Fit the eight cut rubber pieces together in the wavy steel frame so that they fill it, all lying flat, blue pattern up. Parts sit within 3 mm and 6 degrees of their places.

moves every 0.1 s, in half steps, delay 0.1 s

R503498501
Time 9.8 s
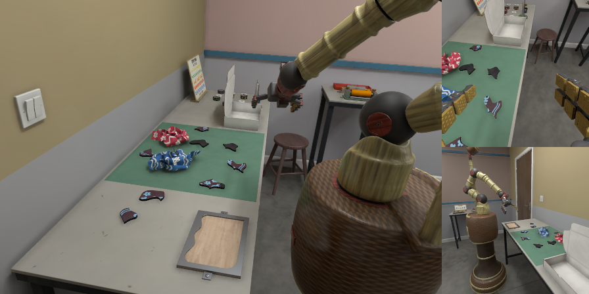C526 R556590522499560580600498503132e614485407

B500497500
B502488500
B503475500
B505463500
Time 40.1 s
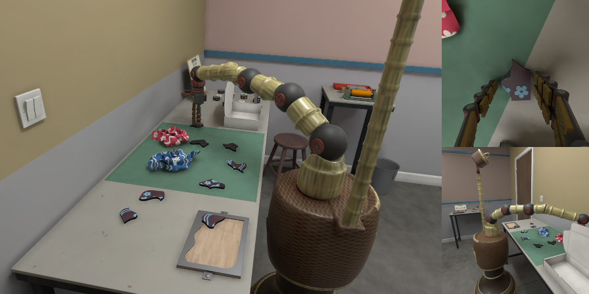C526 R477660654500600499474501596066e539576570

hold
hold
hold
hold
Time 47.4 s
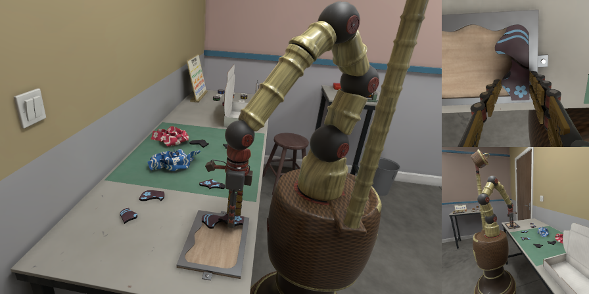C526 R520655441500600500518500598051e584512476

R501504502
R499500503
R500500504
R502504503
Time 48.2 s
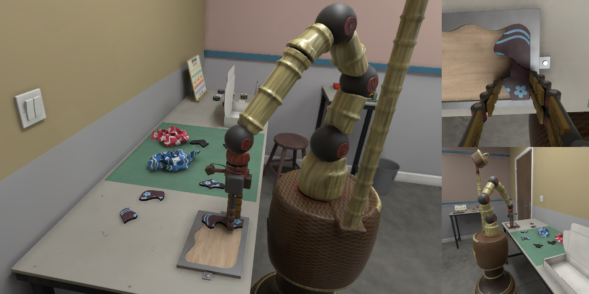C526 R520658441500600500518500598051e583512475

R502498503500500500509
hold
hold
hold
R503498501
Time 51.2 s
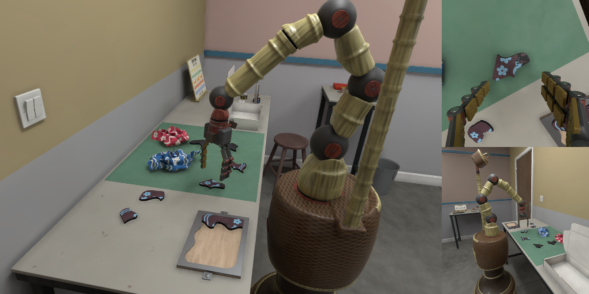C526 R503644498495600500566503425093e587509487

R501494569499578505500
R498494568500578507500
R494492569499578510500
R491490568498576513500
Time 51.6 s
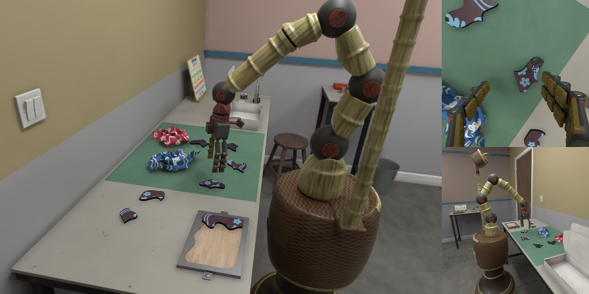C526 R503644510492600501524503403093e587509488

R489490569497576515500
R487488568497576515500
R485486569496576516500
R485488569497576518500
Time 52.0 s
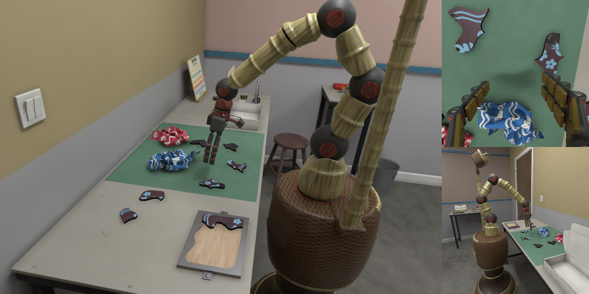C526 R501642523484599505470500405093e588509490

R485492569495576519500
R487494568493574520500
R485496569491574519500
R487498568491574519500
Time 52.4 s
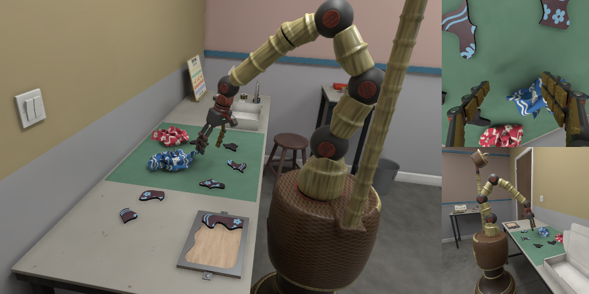C526 R497641537477597512426490433094e587509492

R487498568490576518500
R487496568488574519500
R484496567486574520500
R485496569487574522500
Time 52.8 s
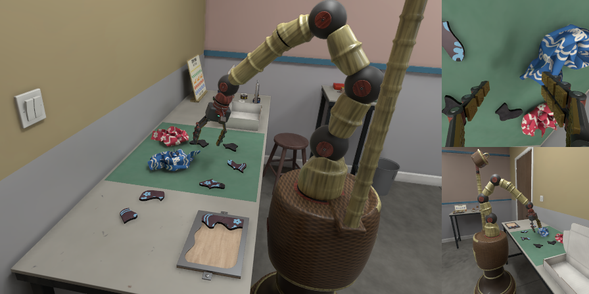C526 R494641553472594518404474487094e582511497

R485496569487574522500
R486496566485572523500
R486496566483572522500
R487496568483572522500
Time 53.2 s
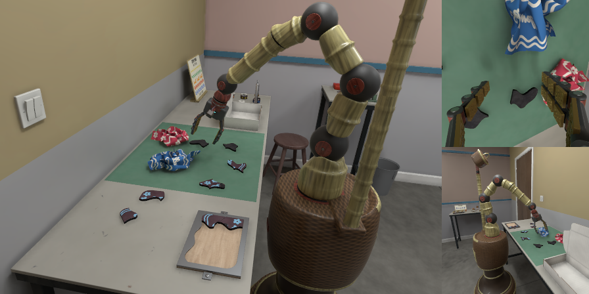C526 R491641565469592523413463532093e579512501

R485498569483572522500
R486498566484570524500
R486496559485564523500
R490494550486556520500
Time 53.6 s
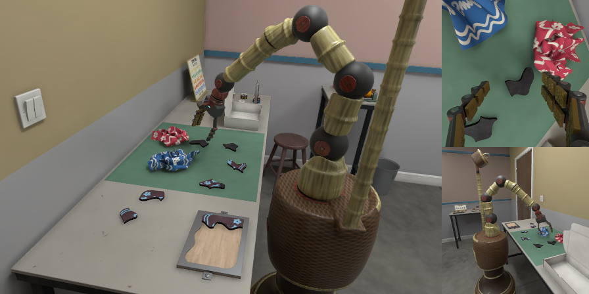C526 R487641581468591527452459578094e573515509

R494494536489540513500
R497496523493526509500
R499496510499512505500
hold
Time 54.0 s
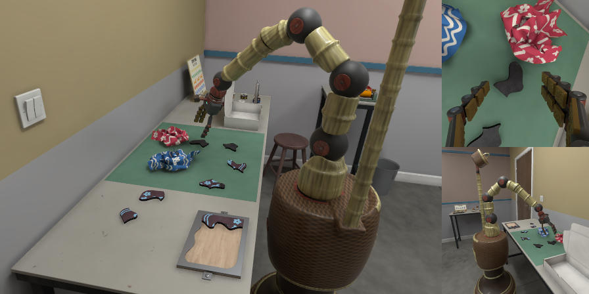C526 R486641588468590529477463590094e571516511

hold
hold
hold
R502498496
R501498495
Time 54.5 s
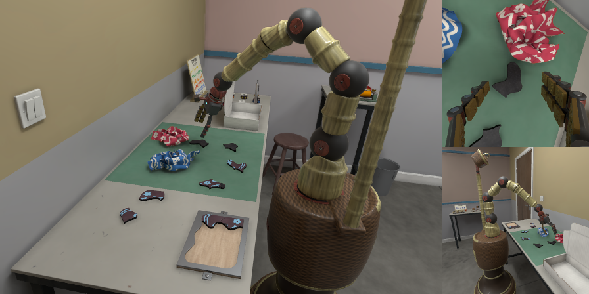C526 R486641588467590530478462590093e572516511

hold
hold
hold
R503502501497500495500
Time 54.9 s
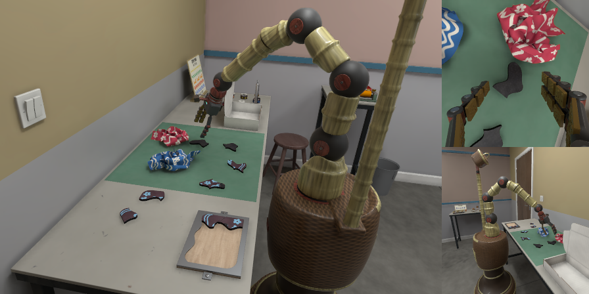C526 R486641588467590530477462590094e571516511

R501512502492500491500
R500528507483500482500
R499542510476500475500
R499552514472500468500
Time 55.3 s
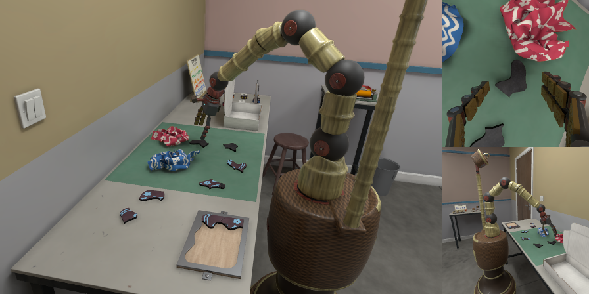C526 R485646589478595520474474593094e564520518

R499558514468500465500
R500552512474500471500
R501542506481500479500
R503526501491500489500
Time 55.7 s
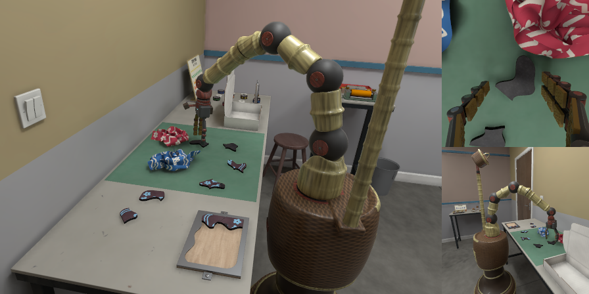C526 R485657592497600503471497596094e553528529

R503516498497500495500
R502506499500500500500
R501504497500500500483
hold
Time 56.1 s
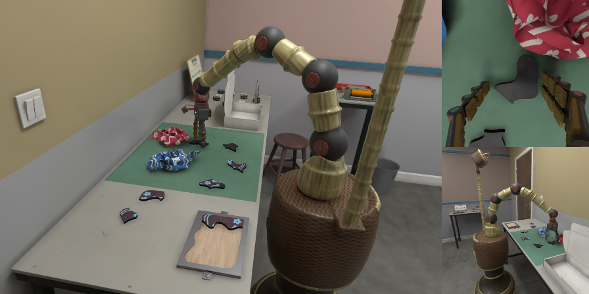C526 R485660592500600499471501596093e549533533

hold
R502496499
hold
hold
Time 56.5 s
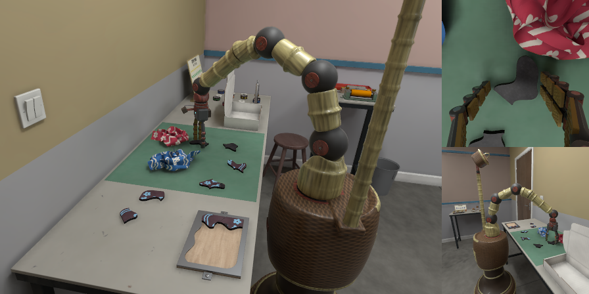C526 R485661592500600499471501596083e549533533

hold
hold
hold
hold
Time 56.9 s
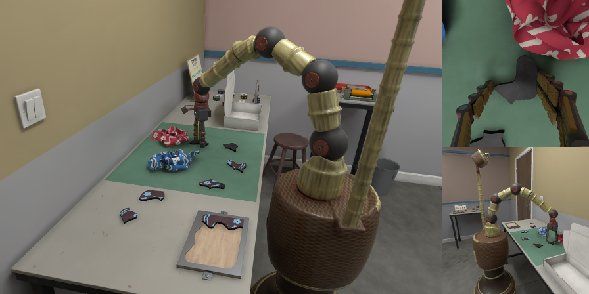C526 R485661592500600499471501596078e549533533

R501490497
R501480497
R501460497
R503446498
R503432498
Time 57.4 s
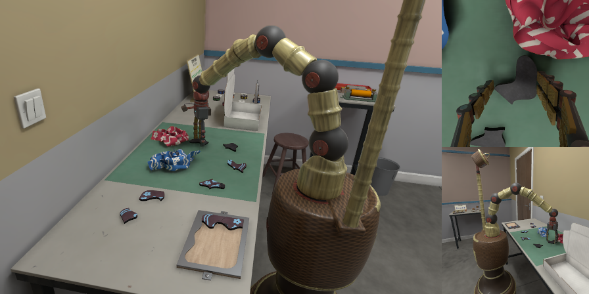C526 R485656592500600500471500596078e551530531

R506428499
R519436505500498500500
R538456510500494500500
R567486519500492500500
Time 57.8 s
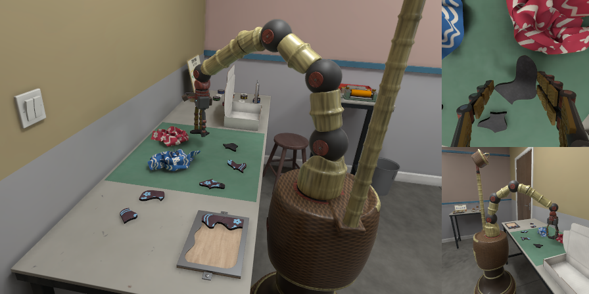C526 R487644593500600500470500595078e556525529

R590508526500490500500
R612524532499488498500
R621524536500486500500
R628518536500484500500
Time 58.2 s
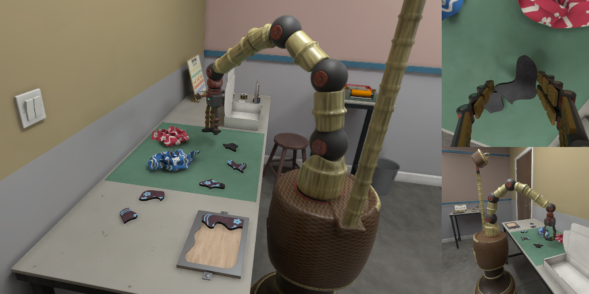C526 R503645598500600499464501593078e562523530

R630510535502484499500
R630502535501484497500
R629500538501486497500
R630498539501486497500
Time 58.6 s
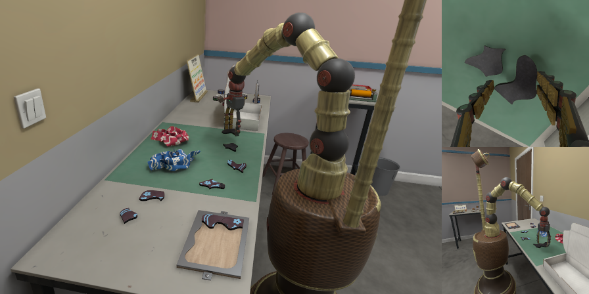C526 R531649606499600499453501588078e576520531

R629498538501484497500
R628500536501484497500
R618502535502486499500
R598512528502488499500
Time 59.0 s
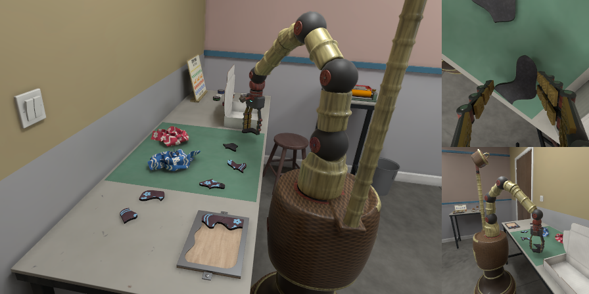C526 R557649614499600499444501583078e586519534

R573522522501492497500
R544532511
R519536505501498497500
R506530499
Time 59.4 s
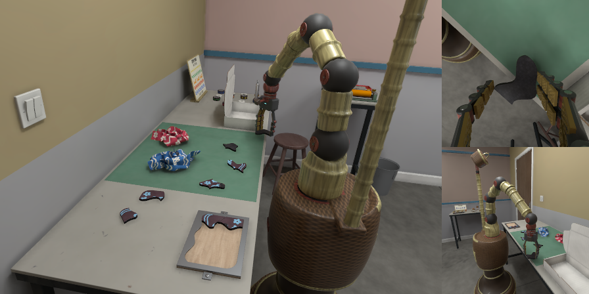C526 R570655618500600499440501580078e589522538

R503518498
R502504499
hold
hold
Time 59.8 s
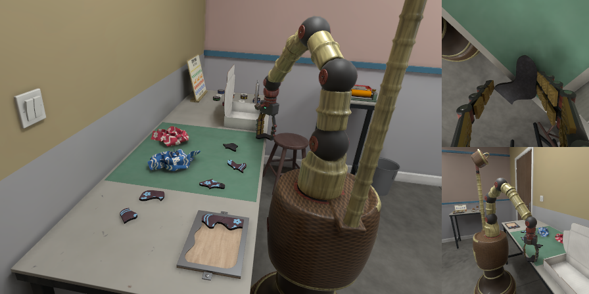C526 R570659618500600499439501580078e588523539

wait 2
R502498499
R502500499
R499504498
R499504498
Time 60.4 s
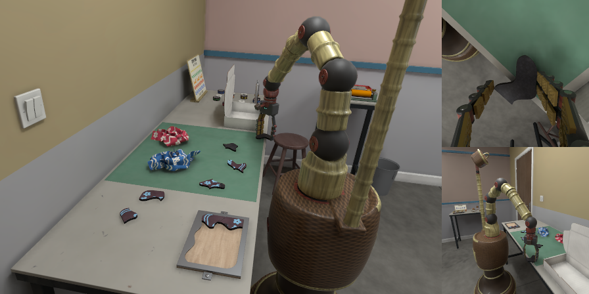C526 R570659618500600499440501580078e588523540

R499504498
R502502499501500502513
R501500497
hold
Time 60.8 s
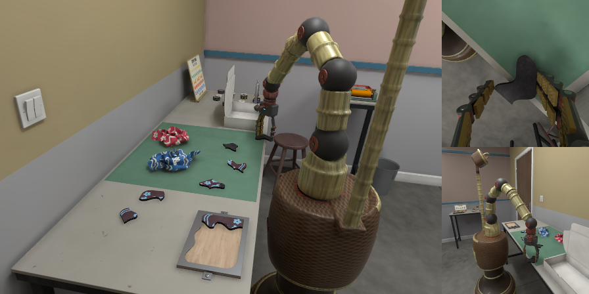C526 R570661618500600499440500580078e588524540

hold
hold
hold
hold
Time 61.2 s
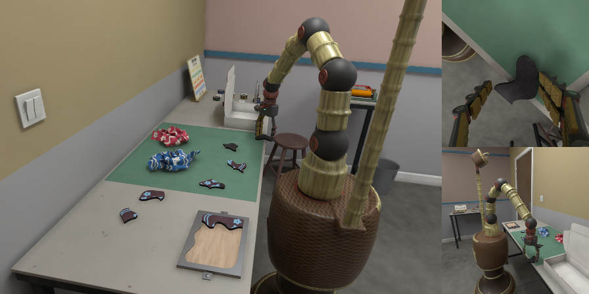C526 R569661618500600500440500580089e588524540

hold
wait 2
R502490499
R502480499500502500500
R506470499501510506500
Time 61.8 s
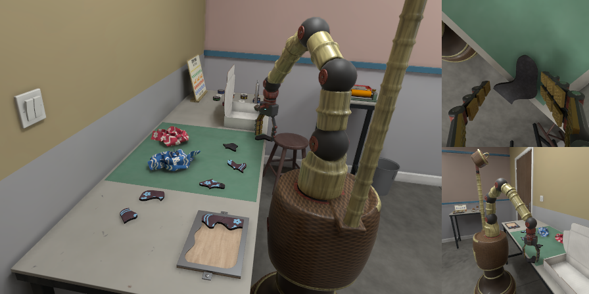C526 R569660618500600500440500580091e588524540

R510468497501520513460
R514470496503536524460
R519474496500550532460
R521480497496558540500
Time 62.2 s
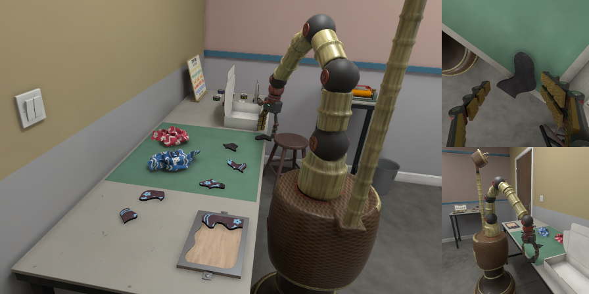C526 R571654618485599502460492591089e594520535

R524486497491562545460
R524490497486562548460
R524490497482562548460
R524488497477560548500
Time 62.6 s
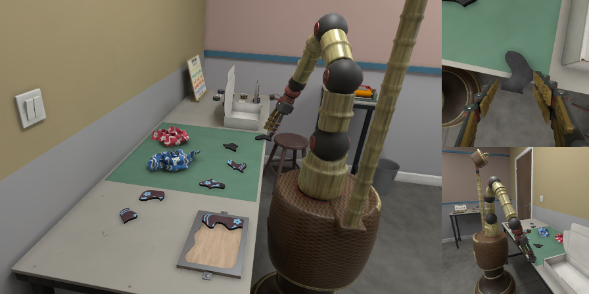C526 R575652618460592506500493600061e601520534

R523488496476558549500
R523490496471554549500
R523492496465552551500
R521500497460546551500
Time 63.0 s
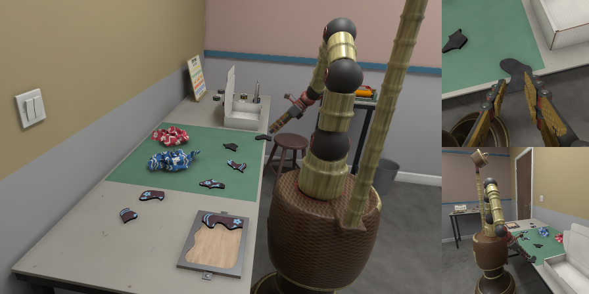C526 R580650617432573512540523589035e612524538

R519508496459544552500
R514518496455540554500
R513526495453536553500
R510532494450530553500
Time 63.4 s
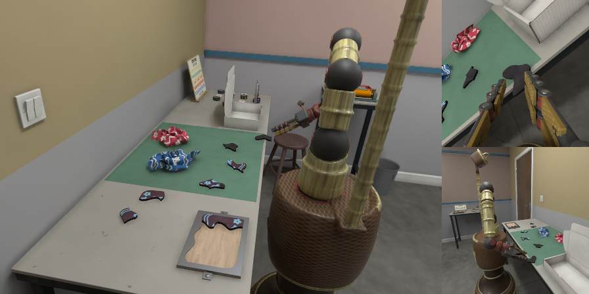C526 R584653617414548516546563562035e623535549

R511532496448526554500
R509532495445522556500
R509532495444518554500
R504528495448512549500
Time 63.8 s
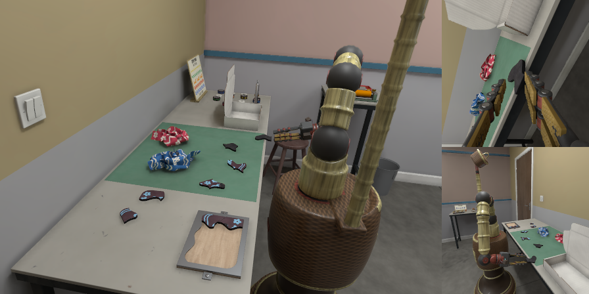C526 R586660617404520518524594525035e634553561

R500524496457506541500
R496518498469504530500
R495510499479502519500
R495502499490500511500
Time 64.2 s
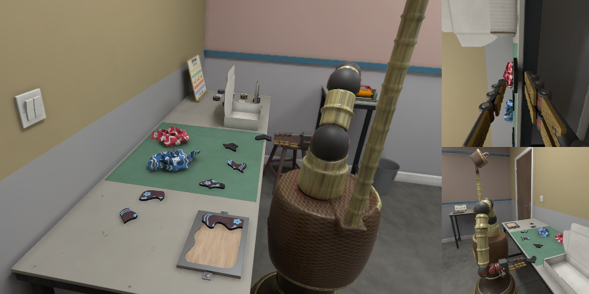C526 R586664617402501518501600501035e638566568

R496500498498500504500
hold
hold
hold
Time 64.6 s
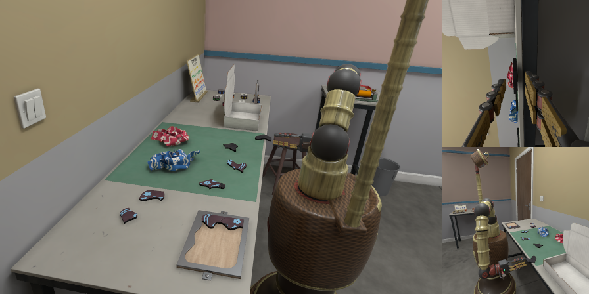C526 R586665617402500518500600500035e638567569

hold
hold
R496496498
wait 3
R495498499
R488498500
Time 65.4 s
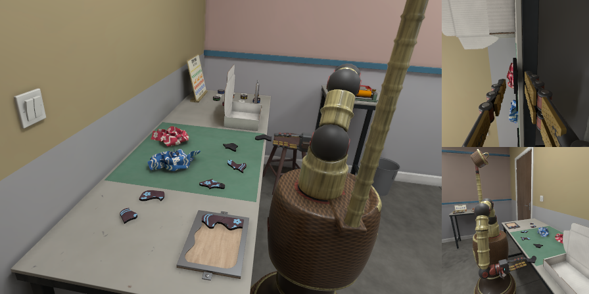C526 R586664617402500518500600500035e638567569

R480498502
R474498504
R470498504
R470498504
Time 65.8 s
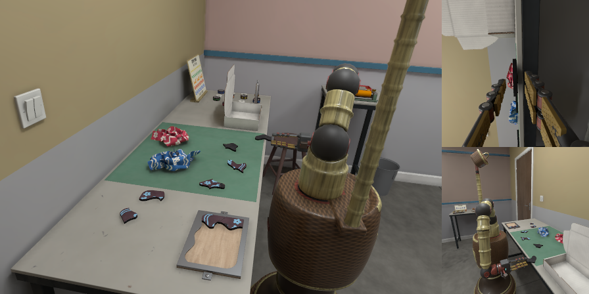C526 R583665618402500518500600500035e636567570

R478496502
R486496499
R493498500
R497498499
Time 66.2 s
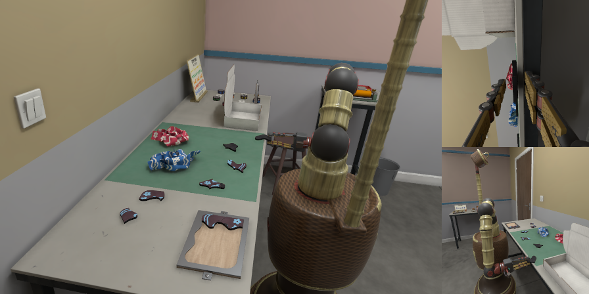C526 R578665618402500518500600500035e633567571

hold
R502496499500500500472
hold
hold
hold
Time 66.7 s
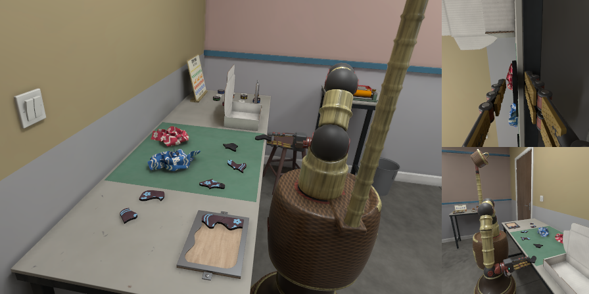C526 R578665618402500518500600500034e633567571

hold
hold
hold
hold
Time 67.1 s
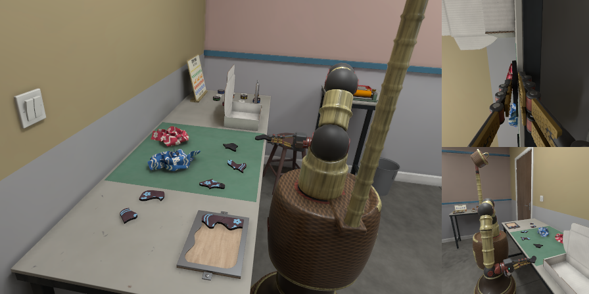C526 R578665618402500518500600500009e633567571

hold
hold
R499498498500500500497
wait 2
Re496504493
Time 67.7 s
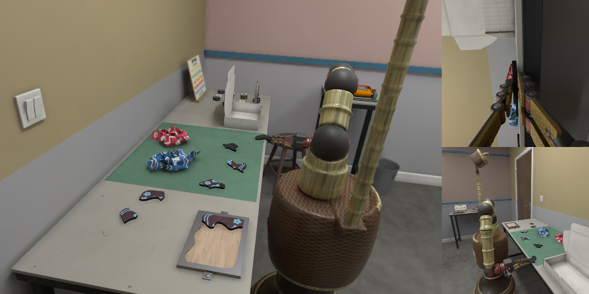C526 R578665618402500518500600500009e633567571

hold
hold
hold
R499492498503500498500
R499484498510500497500
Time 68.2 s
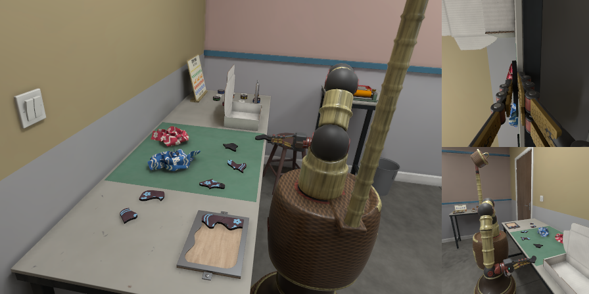C526 R578665618402500518500600500008e633567570

R499472498526500496500
R498466497544500492500
R499462498569500487500
R499462498588500483500
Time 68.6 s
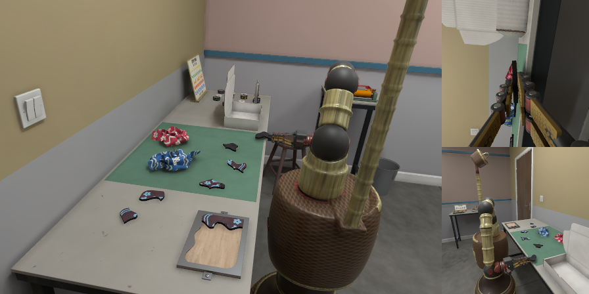C526 R578661618402500518503599516008e632564568

R499466498598498482500
R499472498601498482500
R500478500604500483500
R500484500605500482500
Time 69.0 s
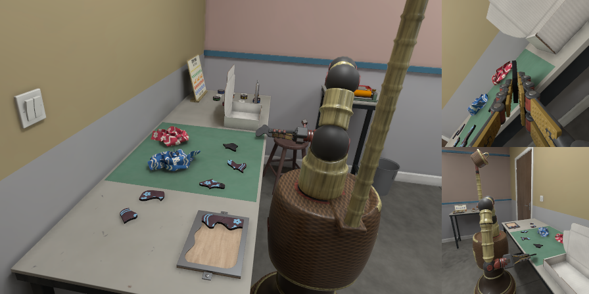C526 R578654618402500518513568572008e630559564

R499490498605500482500
R499494498605500482500
R499498498604500483500
R499502498604500480500
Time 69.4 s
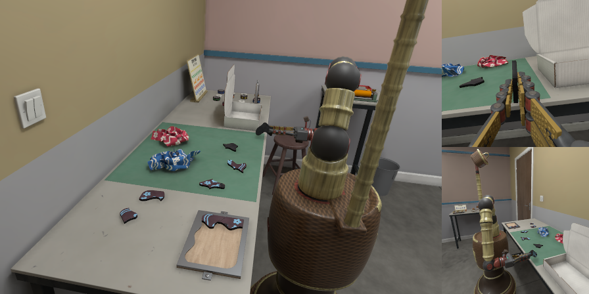C526 R578653619402499518518491598008e629560560

R499508498604500480500
R499512498604500480500
R501520497604500480500
R501524497603500481500
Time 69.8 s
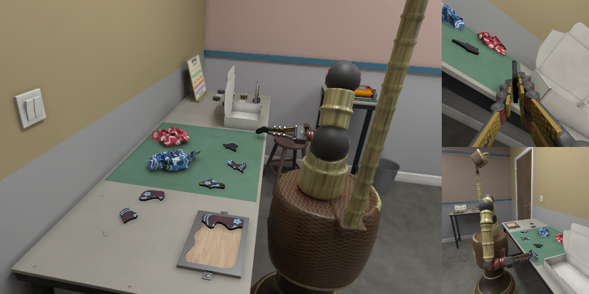C526 R578655618402500518513427567008e628564559

R499528498592500483500
R499528498580500486500
R499526498558500489500
R499524498537500492500
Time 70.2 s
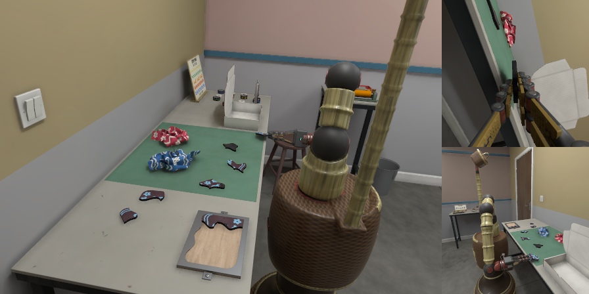C526 R578661618402500518503401512008e628570558

R499516498519500496500
R499510498506500499521
hold
hold
